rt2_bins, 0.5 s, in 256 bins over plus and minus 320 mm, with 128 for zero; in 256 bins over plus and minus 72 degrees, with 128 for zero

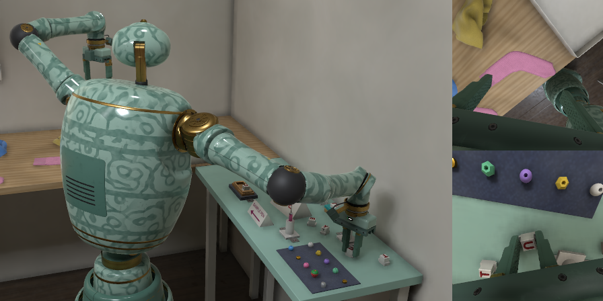R 305 -621 23, -1 0 -100, 19 98 0, 26. L 349 476 335, 0 0 -100, 0 -100 0, 110. Base. Camera -990 -1112 823, 76 55 -36, 60 -80 3

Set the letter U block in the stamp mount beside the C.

0 128 128 127 128 128 128 225 128 128 128 128 128 128 0 128 128 128
